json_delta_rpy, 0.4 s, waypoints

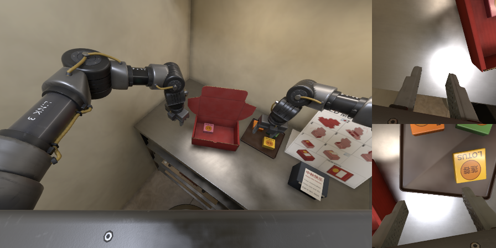R 511 -393 967, 9 -2 -100, -31 -95 -1, 74. L 564 38 1001, 13 -2 -99, -67 -74 -7, 34. Base. Head 0 54. Camera 123 -1 1593, 58 0 -81, 0 -100 0

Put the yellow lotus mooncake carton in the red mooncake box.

{"right": {"position": {"x": 0.8, "y": -76.0, "z": -32.2}, "rotation": {"roll": 1.0, "pitch": 4.8, "yaw": -2.7}}, "left": {"position": {"x": 0.0, "y": 0.3, "z": 0.0}}, "head": {"pan": 0.1, "tilt": -0.1}}
